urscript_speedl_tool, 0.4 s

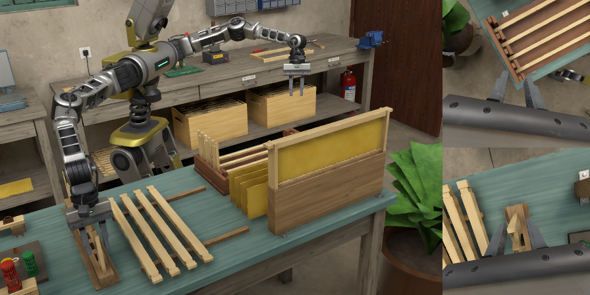R -370 690 907, 11 98 -19, -87 0 -49, 36. L 279 561 1701, -5 96 -29, -98 0 20, 30. Base. Camera 801, -3 42 91, 100 6 0

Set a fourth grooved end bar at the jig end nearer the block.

speedl(in_tool([-0.001, 0.000, 0.001, 0.00, 0.00, 0.00]), a=5) # right
rq_move(254) # right
speedl(in_tool([0.000, 0.000, 0.000, 0.00, 0.00, 0.00]), a=5) # left
rq_move(185) # left
set_base([0.000, 0.000, 0.000])
